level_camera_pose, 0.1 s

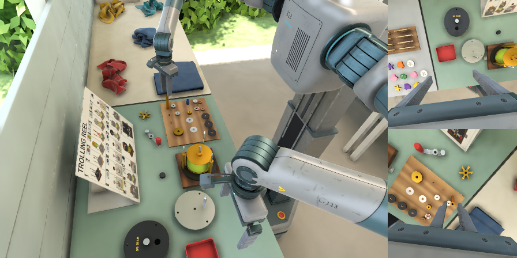R -111 755 927, 0 100 0, -69 0 73, 33. L 122 608 243, 0 100 0, -23 0 97, 128. Base. Camera 874, 2 74 67, 100 -3 0
R472689482500600500431500573033 L530652311500600500477500597128 B500500500

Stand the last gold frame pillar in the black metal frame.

R472694482500600500431500573033
